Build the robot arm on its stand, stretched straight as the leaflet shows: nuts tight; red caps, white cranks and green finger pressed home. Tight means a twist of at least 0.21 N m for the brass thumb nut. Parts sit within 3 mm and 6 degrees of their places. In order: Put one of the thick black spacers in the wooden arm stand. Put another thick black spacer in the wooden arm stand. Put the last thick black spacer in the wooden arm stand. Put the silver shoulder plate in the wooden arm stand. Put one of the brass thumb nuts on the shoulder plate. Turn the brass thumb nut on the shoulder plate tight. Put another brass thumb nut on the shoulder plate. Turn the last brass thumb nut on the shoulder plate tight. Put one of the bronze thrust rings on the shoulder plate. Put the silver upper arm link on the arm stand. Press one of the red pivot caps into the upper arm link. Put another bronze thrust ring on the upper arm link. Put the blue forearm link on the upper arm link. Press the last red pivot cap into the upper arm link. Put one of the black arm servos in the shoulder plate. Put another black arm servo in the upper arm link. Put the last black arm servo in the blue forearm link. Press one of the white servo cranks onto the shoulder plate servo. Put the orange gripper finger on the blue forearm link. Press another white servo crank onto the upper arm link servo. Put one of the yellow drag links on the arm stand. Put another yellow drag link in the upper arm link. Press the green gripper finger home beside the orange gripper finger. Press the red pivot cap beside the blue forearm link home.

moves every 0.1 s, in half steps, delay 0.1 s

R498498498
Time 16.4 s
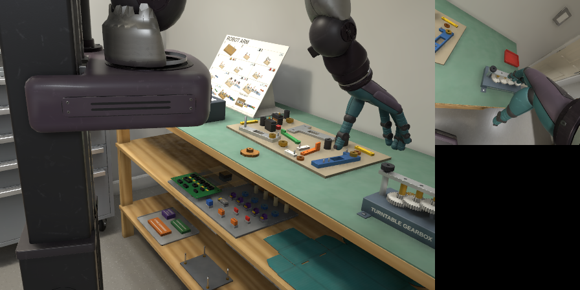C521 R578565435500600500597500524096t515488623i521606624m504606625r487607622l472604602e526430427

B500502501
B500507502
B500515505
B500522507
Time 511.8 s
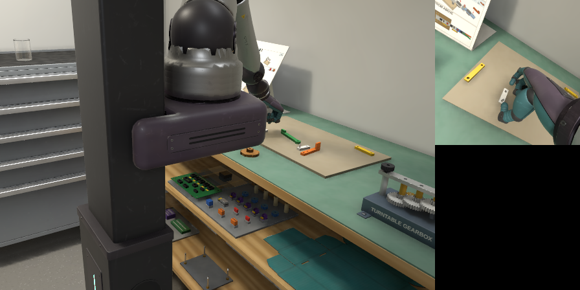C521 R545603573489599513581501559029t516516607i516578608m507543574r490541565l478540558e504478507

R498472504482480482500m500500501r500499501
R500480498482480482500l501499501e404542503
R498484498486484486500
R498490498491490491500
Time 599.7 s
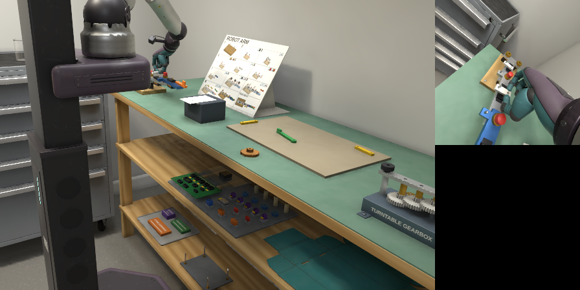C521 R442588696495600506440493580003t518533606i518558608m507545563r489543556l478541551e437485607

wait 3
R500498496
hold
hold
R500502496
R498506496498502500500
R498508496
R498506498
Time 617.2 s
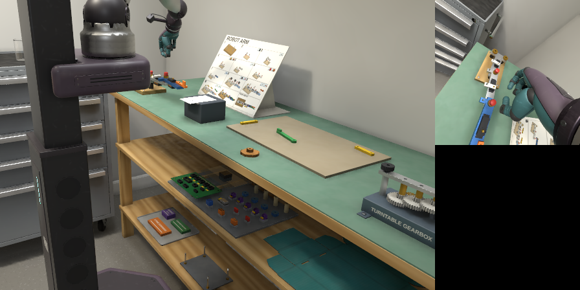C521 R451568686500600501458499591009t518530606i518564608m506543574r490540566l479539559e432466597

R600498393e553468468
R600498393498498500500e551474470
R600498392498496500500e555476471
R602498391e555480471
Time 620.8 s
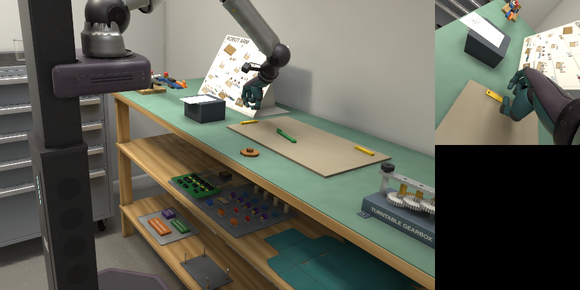C521 R536597598500600500453500588009t518530606i518564608m506543574r490540566l479539559e493481576

R500544498
R500558498
R498558498
R498550496
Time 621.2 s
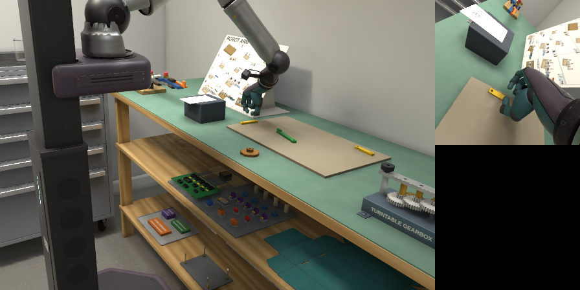C521 R537603598500600500453500588009t518530606i518564608m506543574r490540566l479539559e495484576

R498544496e513538505
R498530498
hold
hold
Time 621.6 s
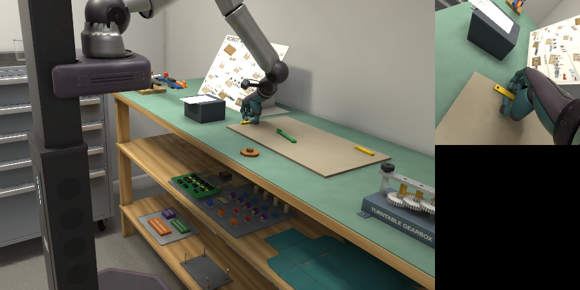C521 R536610598500600500453500588009t518530606i518564608m506543574r490540566l479539559e498490577

hold
R500500498
hold
Rt500505500i501495500
hold
Ri500495500
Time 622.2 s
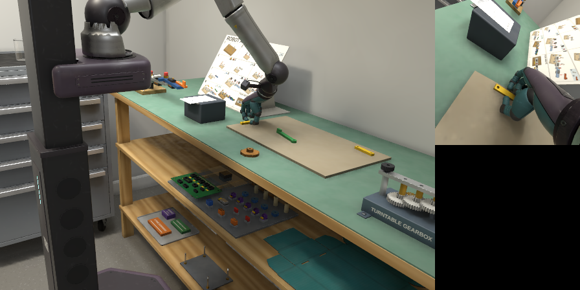C521 R536611598500600500453500588006t518532606i518562608m506543574r490540566l479539559e498491577

Rt500502500i500495500
Rt500498499i500499499
Rt500500498i500498498m500500498r500500498l500500499
Rt501503497i501496497m500500497r500500497l501500497
Ri501497499m500500497
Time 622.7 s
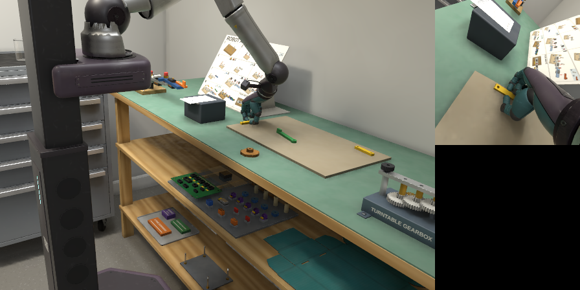C521 R536611598500600500453500588003t517533606i518559607m506543574r490540566l478539559e498491577

Rt501504499i501496499m500500497r500500497l501501497
Rt500504499m500500497r500500497
Ri501495498m500500497l500500498
Rt500505498m500500497r500500497l500500498
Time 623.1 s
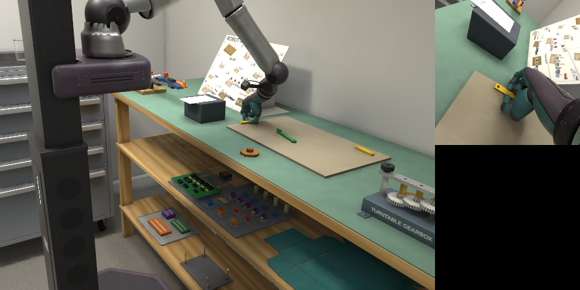C521 R536611598500600500453500588002t518534605i519558607m506543570r490540562l479540555e498491577

Ri500495498m500500497l500500498
hold
R498496498m500500497r500501498l500501498
R500482498
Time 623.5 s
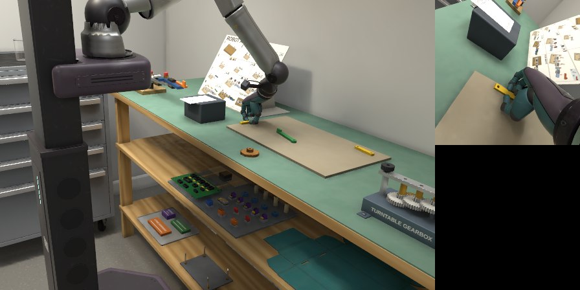C521 R536611598500600500453500588002t518534606i518558607m506543566r490540559l479540553e498491577

R500464498
R500430498m500501499r500501499l500501499
R498400498e470432498
R498376498e459418495
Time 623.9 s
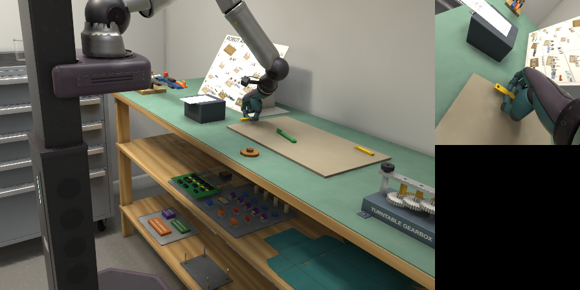C521 R537606598500600500453500588002t518534606i518558608m506544564r490541557l478541552e497487577

R498364498500498500500m500501499r499501499e451414494
R491360505500494500500e448416490
R477364513500488502500e443420493
R455382529500476502500
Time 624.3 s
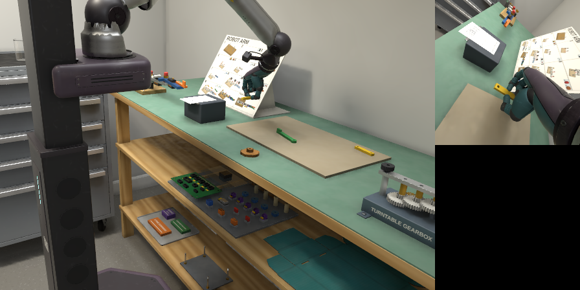C521 R536585598501600500452500588002t518534606i518558608m506545563r490542556l478542551e489473575

R435408544498464502500
R422440556498456500500
R417466562500452500500
R413484563500452500500e457494529
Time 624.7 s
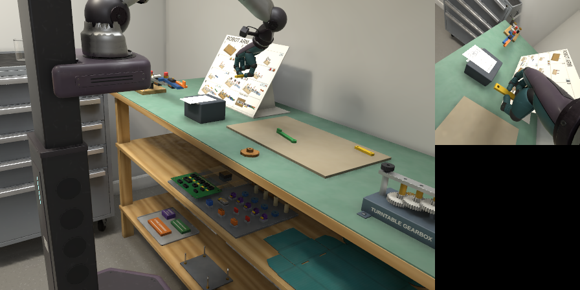C521 R528569605500600500438500578002t518534606i518558608m506545562r490542556l478542551e479463576

R413494563500452500500e460500533
R411498563500452502500e460504535
R413498563500450502500e462506533
R413500563500450502500e464508533
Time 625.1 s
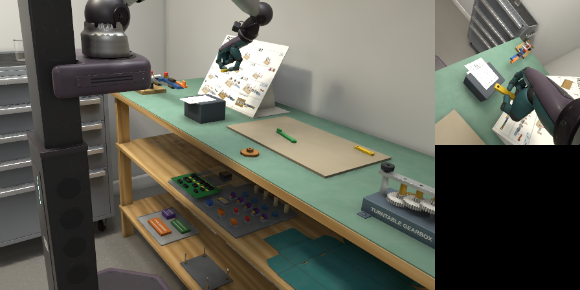C521 R514567616500600500419500559002t518534606i518558608m506545562r490542556l478542551e472461581

R415498560500452500500e464508533
R424498553500458500500e467508528
R438498542500466500500e473508523
R461498527
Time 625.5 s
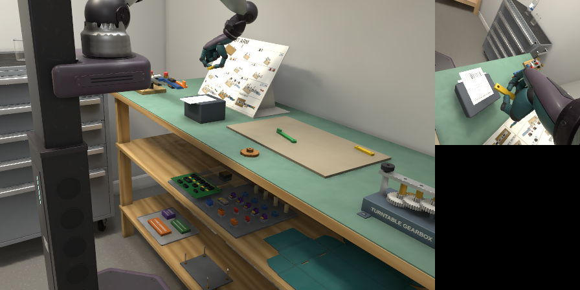C521 R500567626500600500406500535002t518534606i518558608m506545562r490542556l478542551e466462586

hold
R494498503500496500500
Rt500504499i501494497r500501499
hold
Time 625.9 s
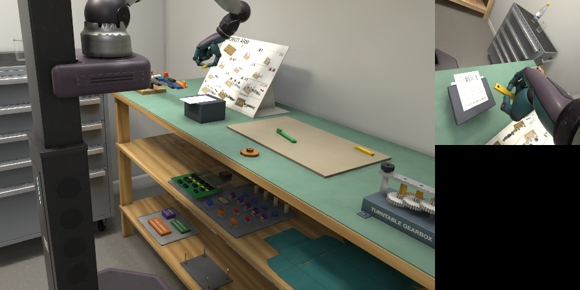C521 R495567629500600500404500526002t518534606i518558608m506545562r490542556l478542551e464463587

hold
B500503500
B500511500
B500523500
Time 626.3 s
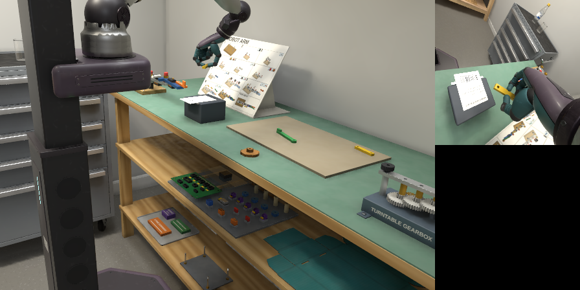C521 R495567630500600500403500526003t518534606i518558608m506545562r490543556l478542551e464463588

R496500500 B500536500
B500546501
B500553501
B501557500
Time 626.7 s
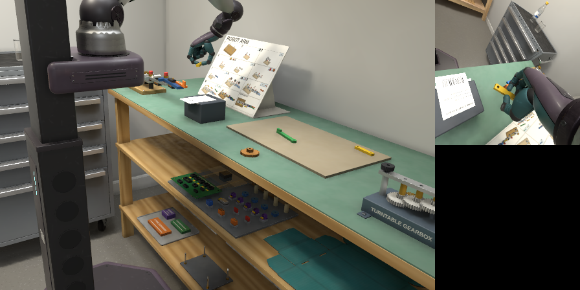C521 R487567641500600500403500526003t518534606i518558608m506545562r490543556l478542551e456463599

B501560500
B500560500
B500557500
B500551501
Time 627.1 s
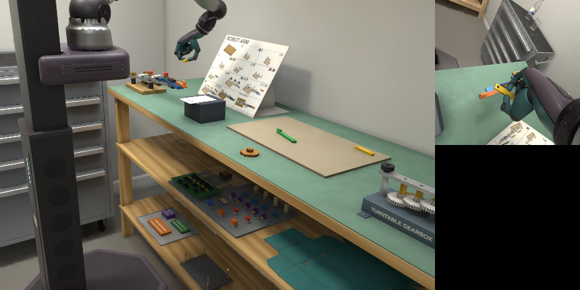C521 R473567663500600499403500526003t518534606i518558608m506545562r490543556l478542551e442463621

B501542501
B501532500
B500521500
B500510500
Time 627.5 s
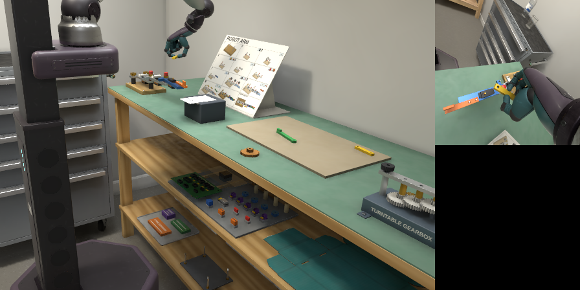C521 R462567679500600499403500526003t518534606i518558608m506545562r490543556l478542551e431463636

R500498496502500500500
hold
hold
hold
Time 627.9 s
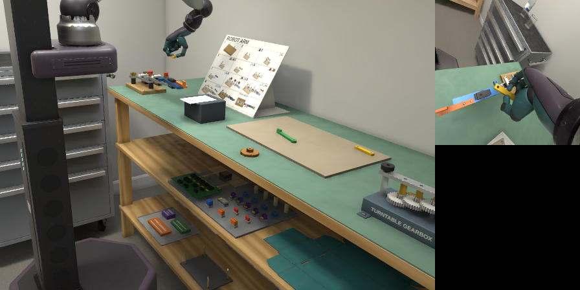C521 R461567680500600500403500526003t518534606i518558608m506545562r490543556l478542551e430463638

hold
hold
R500498496
hold
hold
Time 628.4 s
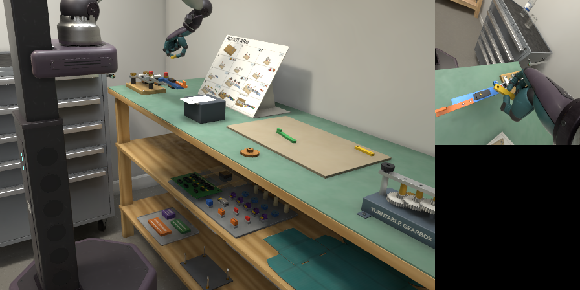C521 R461567681500600500403500526003t518534606i518558608m506545562r490543556l478542551e430463639

R481498510500490500500
R463498527500478500500
R441498543500466502500
R426500553500458502500
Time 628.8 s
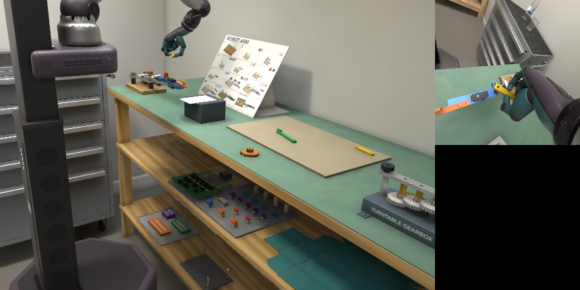C521 R458567683500600500402500519003t518534606i518558608m506545562r490543556l478542551e429463639

R418500556498454502500e464526536
R416498558500452502500e460530539
R416498558500452502500
R416498560500452502500
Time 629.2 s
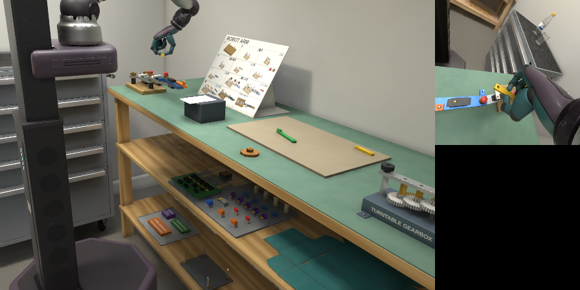C521 R445567693499600499400499494003t518534606i518558608m506545562r490543556l478542551e424467644

R416498560500452502500
R415502560500452502500
R414514558500452502500
R418530556500454502500e463572547
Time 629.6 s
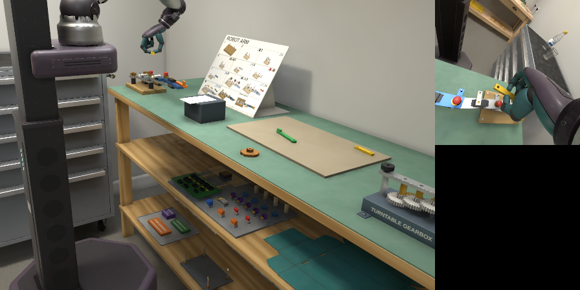C521 R431567703498600499406498467003t518534606i518558608m506545562r490543556l478542551e418473650

R435564544500464502500e471584546
R455594531500474502500e483594542
R476602515
R489590505500494502500
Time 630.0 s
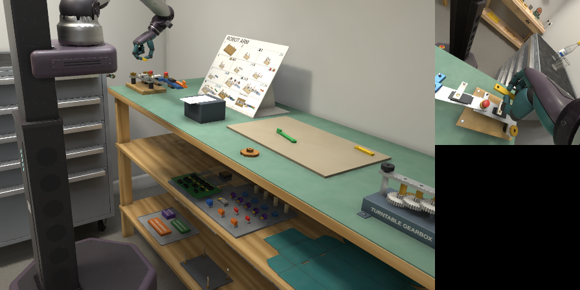C521 R421578711497600498414496449003t518534606i518558608m506545562r490543556l478542551e413485657

R496558498
R498530496
hold
hold
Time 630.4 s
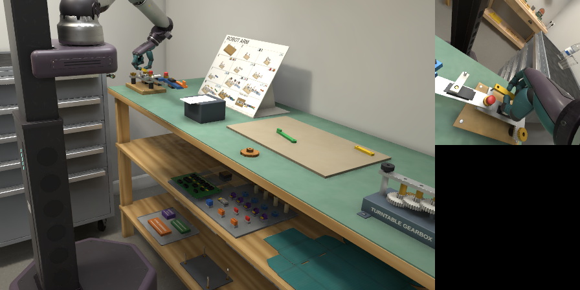C521 R420588711496600498415496447003t518534606i518558608m506545562r490543556l478542551e414494660

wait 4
R502498496
hold
hold
R501502492509496505500
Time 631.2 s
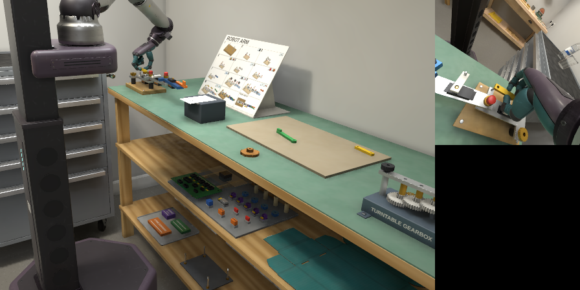C521 R420588711496600498415496448003t518534606i518558608m506545562r490543556l478542551e414494660

R503506490515492510500
R503506490515492510500
hold
hold
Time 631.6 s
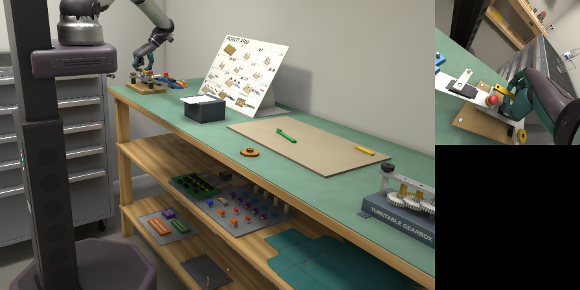C521 R421589710492600504417496444003t518534606i518558608m506545562r490543556l478542551e416492659

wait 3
R500500496
R500502496
R498504496
R498506498
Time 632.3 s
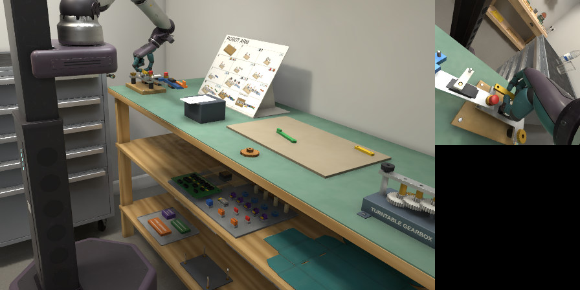C521 R421590710491600505417496444003t518534606i518558608m506545562r490543556l478542551e416491659

R498506498
R500504498
R500502496
hold
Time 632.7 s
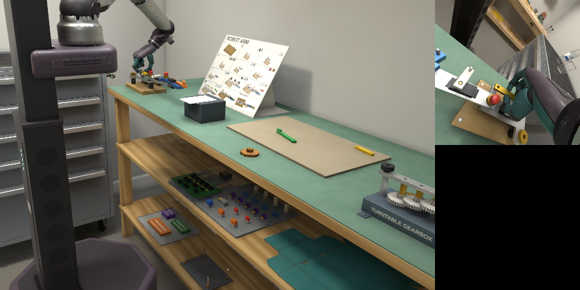C521 R420591711491600505417496444003t518534606i518558608m506545562r490543556l478542551e416492659

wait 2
R500498498
hold
R498498500502498502500
R496498502
hold
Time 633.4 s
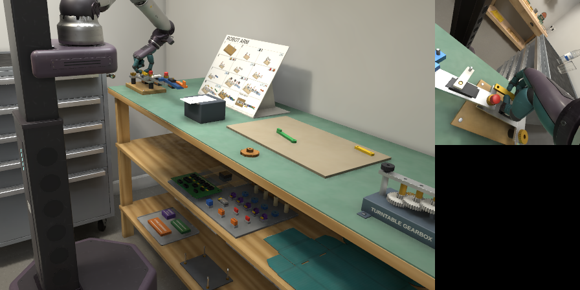C521 R420591711491599505417496444003t518534606i518558608m506545562r490543556l478542551e416493659

hold
hold
hold
R498498498
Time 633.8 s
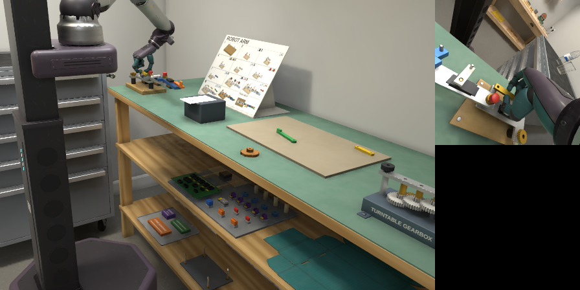C521 R420591711491599506418495443003t518534606i518558608m506545562r490543556l478542551e416493659

hold
hold
hold
hold
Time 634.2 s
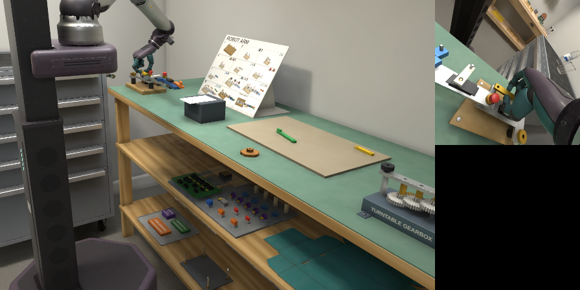C521 R420591711491599506418495443003t518534606i518558608m506545562r490543556l478542551e416493659

hold
hold
R498498498502500500500
R498498498504498500500
hold
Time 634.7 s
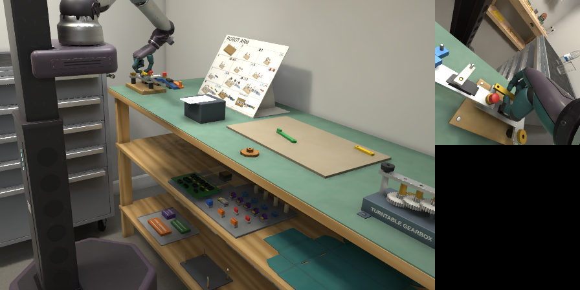C521 R420591711491599506418496443003t518534606i518558608m506545562r490543556l478542551e416493659

hold
hold
hold
hold
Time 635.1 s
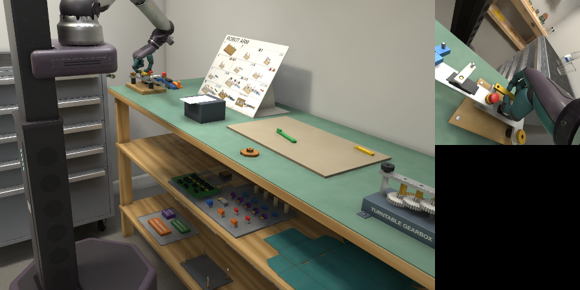C521 R420591711491599507418496442003t518534606i518558608m506545562r490543556l478542551e416492659

hold
hold
R498502500493500495500
R496506500487500491500
R496508500487500491500
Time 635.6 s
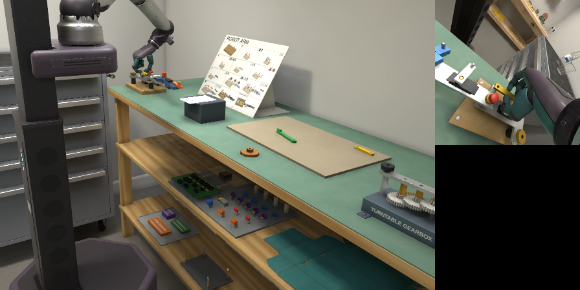C521 R420591711491599507418497443003t518534606i518558608m506545562r490543556l478542551e416492659

R498510498
R500508498t498505498
R500510498
hold
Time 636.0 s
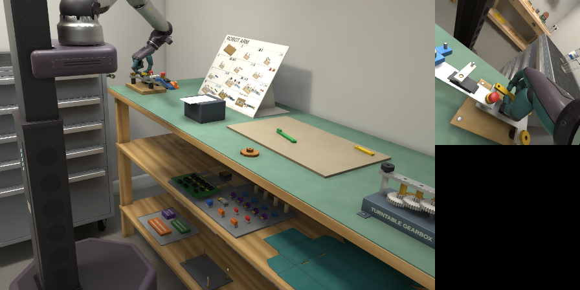C521 R420593712495600501418496443003t518534606i518558608m506545562r490543556l478542551e415496660

hold
hold
hold
hold
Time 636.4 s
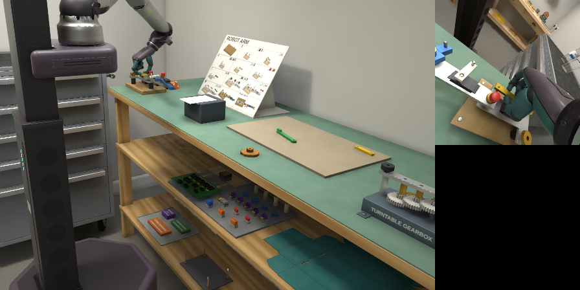C521 R420594712495600501418496443003t517534606i518558608m506545562r490543556l478542551e415497661

hold
R502498496505502505500
R502494496507504511500
R502492496507504511500
R502492496
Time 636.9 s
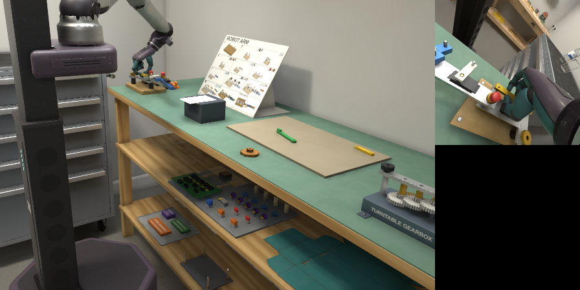C521 R420593712492600503418495443003t517534606i518558608m506545562r490543556l478542551e416496660

R500494496
hold
hold
Rt501505498
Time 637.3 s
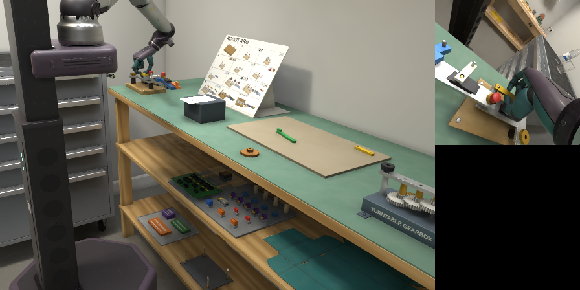C521 R420593711489599505417494444003t516534606i518558608m506545562r490543556l478542551e417495660

hold
R500498498500502500500
R500498498496504498500
R500502496494506497500
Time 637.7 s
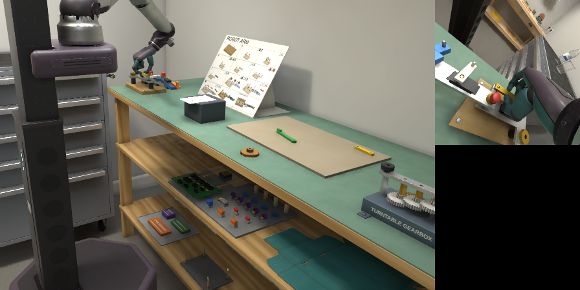C521 R420593711489599505417494444003t517534606i518558608m506545562r490543556l478542551e417495660

R500504496
R500506496
hold
hold
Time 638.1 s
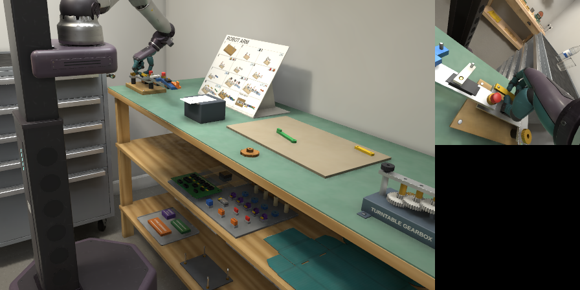C521 R420593711491600502416493447003t517534606i518558608m506545562r490543556l478542551e417496660

hold
Rt501504498i501495497
Rt500502499i500498499
Rt500499500i500501500
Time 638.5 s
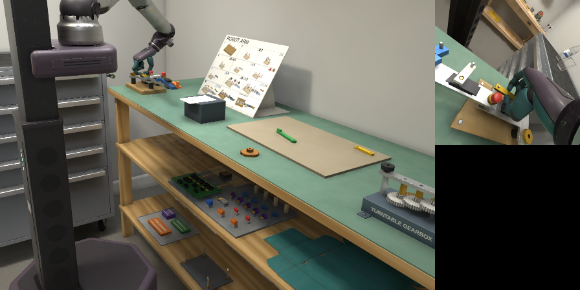C521 R420594711491600502416493447003t517534606i518558608m506545562r490543556l478542551e417497660

Rt500497500i500503500
Rt500495502i500504500
Rt500496500i500504500
Rt500498500i499504500m500499504r500499502l500499501
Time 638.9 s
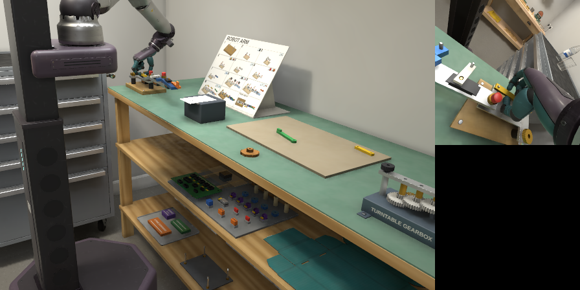C521 R420594711491600502416493447008t517530607i518561608m506545562r490543556l478542551e417497660

Rm500499506r500498506l501498505
Rm500500506r500499504l500499504
Rm500500506r500498504l501499505
Rm500500505r500499505l501499504
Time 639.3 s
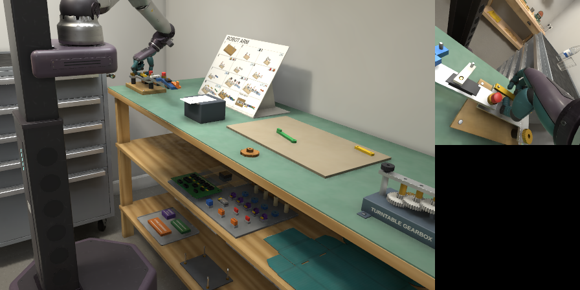C521 R420594711491600502416493447011t517529607i518564608m506544569r490541560l478540555e417497660

R500488496t501501500m500499505e492498501
R500470496500500498500m500500502r500501503l500500502
R500436498m500500501r500500502l500500501
R500404496m500500501r500500501
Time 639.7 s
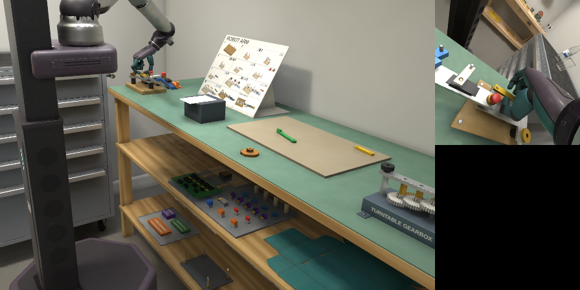C521 R420591711491600502416494447010t518529607i518565608m506544573r490540565l479539559e416496660

R513382488500508498500
R529378474498518498500e502412466
R553400457498530498500e513416460
R570432445496540498500
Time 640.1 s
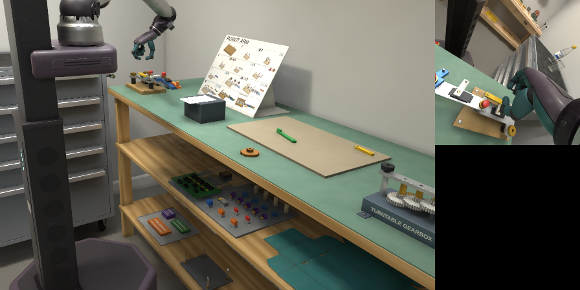C521 R423573709493600502413494452009t518530607i518565608m506543574r490540566l479539559e416483656

R581462436496546498500
R585482434496550498500
R587492431496550498500
R587496431496552498500e536468466
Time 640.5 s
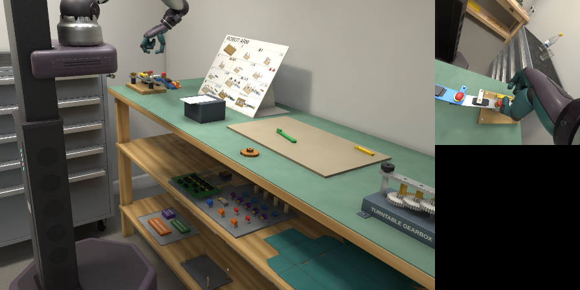C521 R436567700494600502403494475009t518530607i518565608m506543574r490540566l479539559e421472649

R587498431496550498500e534472468
R587498433498552498500e534476468
R587498433498550498500e536478467
R589498433498550498500e538482467
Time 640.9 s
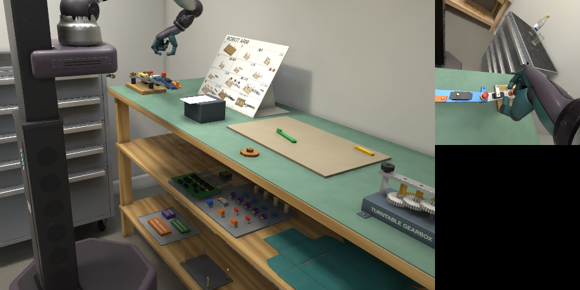C521 R450567689495600501400495504009t518530607i518565608m506543574r490540566l479539559e427467643

R589498431498550498500e538484467
R587500431498552498500e536486467
R587498431498552496500
R587498431498550496500
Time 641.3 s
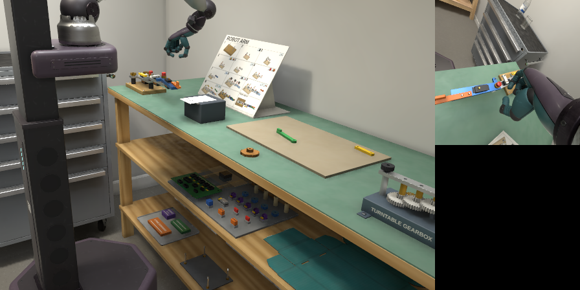C521 R464567679496600501405496532009t518530607i518565608m506543574r490540566l479539559e433464638

R587498433498550498500
R587498433498550498500
R587498433498550498500e535498472
R587498431500552498500e533500474
